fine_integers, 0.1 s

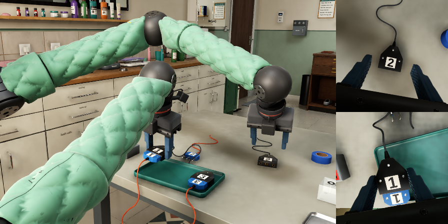R 546 387 61, -12 24 -96, 98 -10 -15, 52. L 799 564 73, -6 50 -87, 99 10 0, 69. Camera 942 -304 378, -46 85 -26, 88 47 1
54562,38733,6086,-21532,-19105,-1033,5163,79904,56381,7288,-18154,-20091,-4829,6891

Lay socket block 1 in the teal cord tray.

54536,38852,5118,-21533,-19085,-1049,4164,79986,56326,7277,-18149,-20093,-4827,6891
